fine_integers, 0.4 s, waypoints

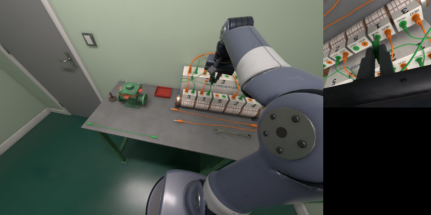R 513 16 1153, 32 -7 -95, 24 97 1, 11. Base. Head 12 48. Camera 18 170 1453, 65 14 -74, 21 -98 0
51313,1633,115276,3410,27917,-477,1079,0,0,0,2094,8380

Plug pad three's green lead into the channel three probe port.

62513,-7172,119115,1022,23951,-324,0,9,2,4,2099,8381
